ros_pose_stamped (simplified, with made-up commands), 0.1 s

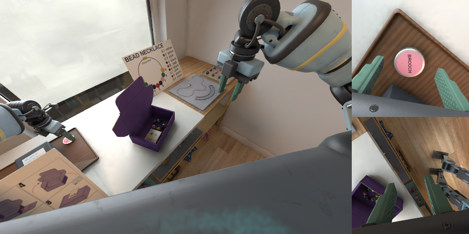R 407 -261 1152, -1 -1 -100, -94 -35 1, 43. L 574 459 873, 7 -4 -100, -49 -87 0, 79. Base. Head -13 49. Camera 113 -17 1421, 64 -14 -76, -22 -98 0
right_pose: {position: {x: 0.4068, y: -0.2611, z: 1.1517}, orientation: {x: 0.821, y: -0.571, z: -0.002, w: 0.006}}
right_gripper: {position: 0.0433}
left_pose: {position: {x: 0.5739, y: 0.4594, z: 0.8727}, orientation: {x: 0.967, y: -0.252, z: 0.038, w: 0.011}}
left_gripper: {position: 0.0787}
base: {forward: 0.0000, left: 0.0000, turn_left: 0.000}
head: {pan: -0.220, tilt: 0.859}

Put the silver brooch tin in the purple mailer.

right_pose: {position: {x: 0.4074, y: -0.2612, z: 1.1512}, orientation: {x: 0.821, y: -0.571, z: -0.003, w: 0.006}}
left_pose: {position: {x: 0.5745, y: 0.4582, z: 0.8472}, orientation: {x: 0.967, y: -0.253, z: 0.039, w: 0.011}}
base: {forward: -0.0001, left: 0.0001, turn_left: 0.000}
